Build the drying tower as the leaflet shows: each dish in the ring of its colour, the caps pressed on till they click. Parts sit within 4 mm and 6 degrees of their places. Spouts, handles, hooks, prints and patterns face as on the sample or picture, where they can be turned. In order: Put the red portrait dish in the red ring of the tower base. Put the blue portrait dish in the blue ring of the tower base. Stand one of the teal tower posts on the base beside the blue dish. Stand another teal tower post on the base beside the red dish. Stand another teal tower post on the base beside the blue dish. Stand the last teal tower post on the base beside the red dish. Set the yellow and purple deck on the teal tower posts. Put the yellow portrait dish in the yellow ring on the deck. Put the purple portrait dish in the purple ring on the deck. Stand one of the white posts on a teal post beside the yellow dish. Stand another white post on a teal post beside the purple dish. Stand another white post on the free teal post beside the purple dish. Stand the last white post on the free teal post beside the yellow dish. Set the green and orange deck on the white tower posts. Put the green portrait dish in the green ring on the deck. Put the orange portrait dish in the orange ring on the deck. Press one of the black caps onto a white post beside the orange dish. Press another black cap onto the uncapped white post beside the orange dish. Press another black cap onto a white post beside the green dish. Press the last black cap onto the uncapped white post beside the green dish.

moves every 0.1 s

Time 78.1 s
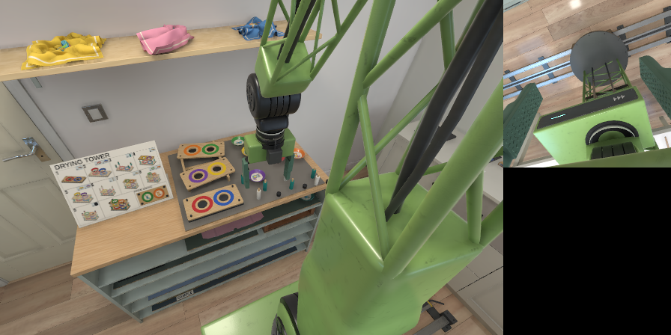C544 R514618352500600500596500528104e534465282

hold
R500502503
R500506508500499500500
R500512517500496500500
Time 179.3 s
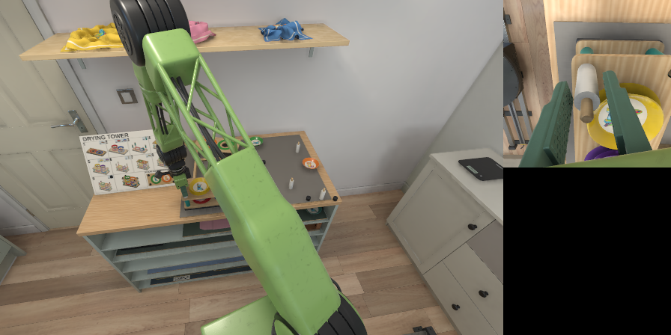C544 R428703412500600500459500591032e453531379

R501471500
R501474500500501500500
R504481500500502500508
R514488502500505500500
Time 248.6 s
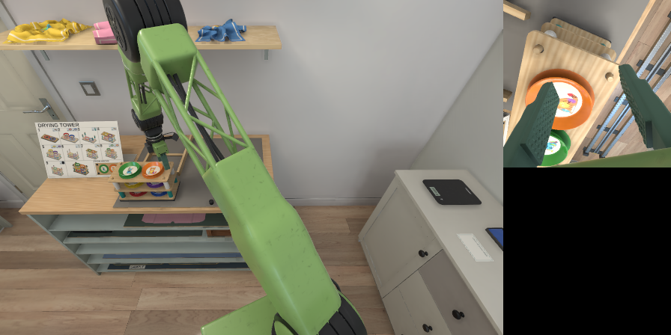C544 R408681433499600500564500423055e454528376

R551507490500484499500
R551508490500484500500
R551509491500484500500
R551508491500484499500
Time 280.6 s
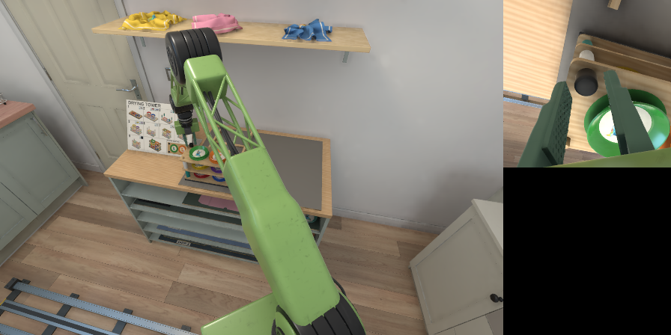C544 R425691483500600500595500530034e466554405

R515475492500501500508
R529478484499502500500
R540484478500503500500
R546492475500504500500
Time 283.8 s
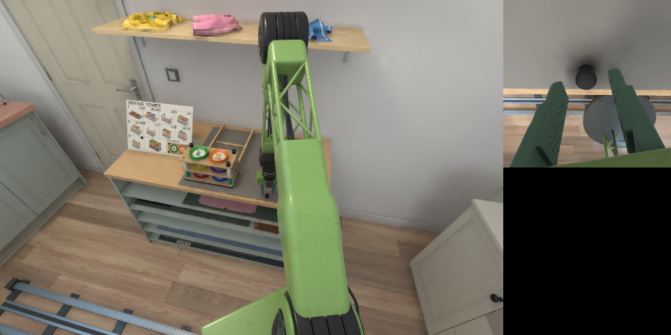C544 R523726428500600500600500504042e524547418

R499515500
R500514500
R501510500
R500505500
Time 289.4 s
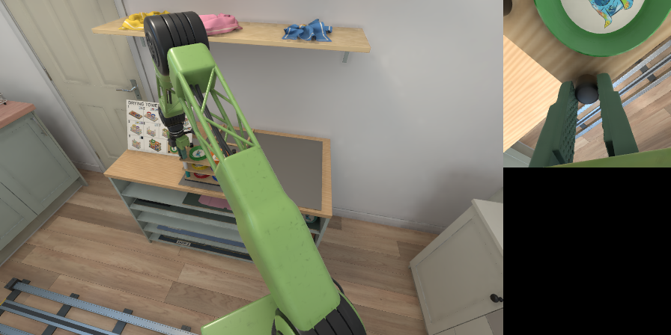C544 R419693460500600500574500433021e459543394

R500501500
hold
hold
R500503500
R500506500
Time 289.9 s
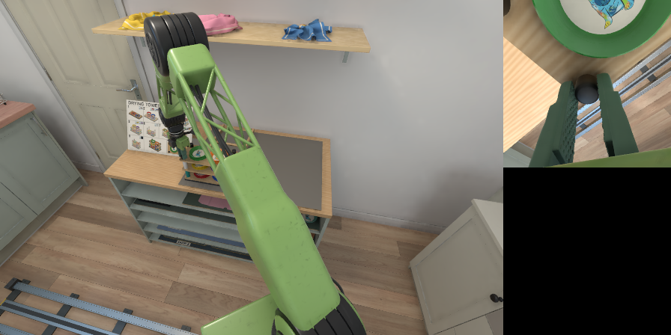C544 R419694460500600500574500433021e459544395

R500508500
R500511500
R500513500
R500515500
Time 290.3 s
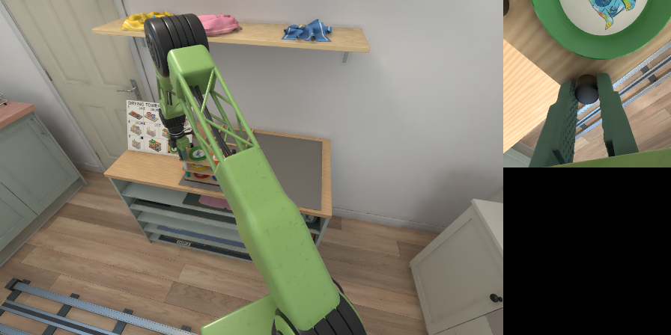C544 R418695460500600500574501433021e459545396

R500515500
hold
hold
hold
R500506500
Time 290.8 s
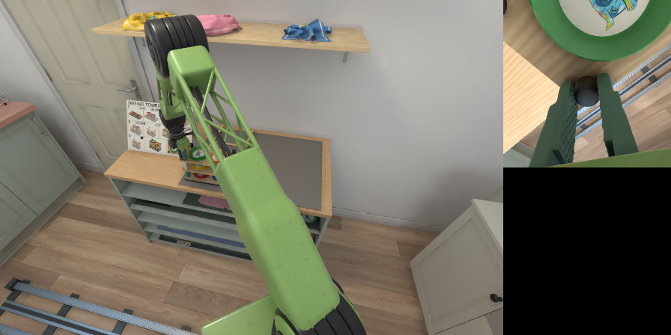C544 R418695460500600500574500433021e459545396

R500502500500501500513
R500501500
R500500500500500500500
R500499500
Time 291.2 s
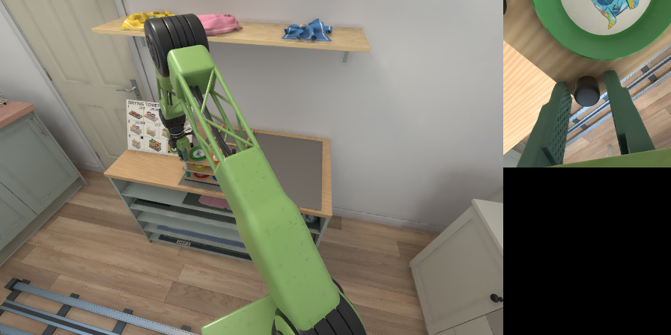C544 R419695460500600500574500432034e459545395

R500500500
R500495500
R500487500
R500476499
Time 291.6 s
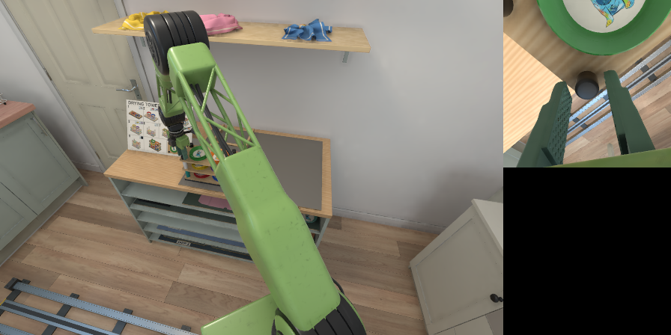C544 R419691460500600500574500432034e460543394

R502468497500500500540
R506462490500500500540
R511460483500500500540
R514467477500500500540
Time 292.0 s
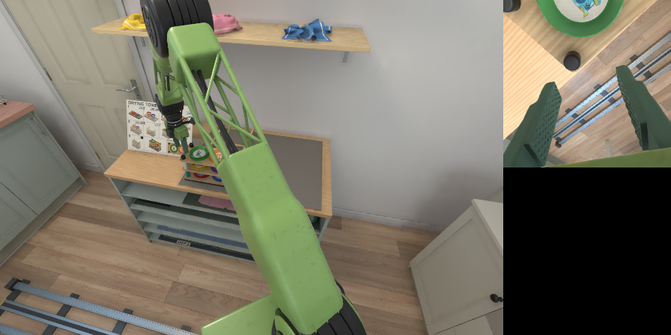C544 R422675454499600501574501432064e464531387

R515476476499500500540
R512486482499500500533
R507492489
R503497495
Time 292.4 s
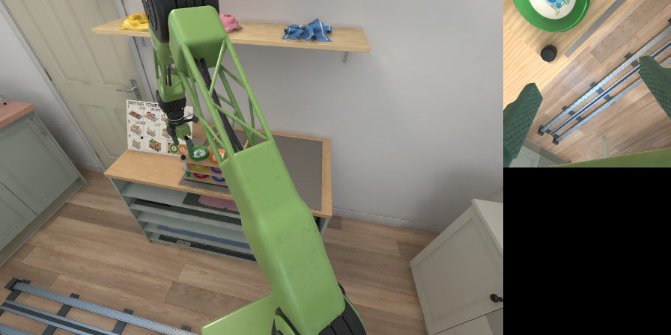C544 R426669447499600500573501432104e469521380

hold
hold
R500500500
hold
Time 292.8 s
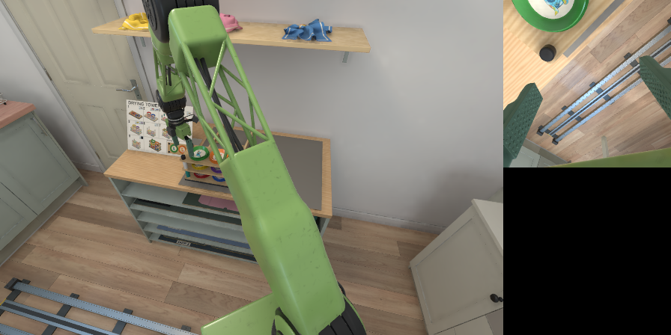C544 R427669447499600500574500432104e469521380

hold
hold
hold
hold
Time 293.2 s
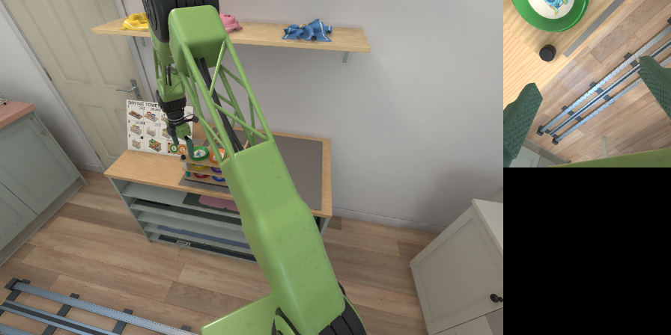C544 R427669447499600500574500432104e469521380

done
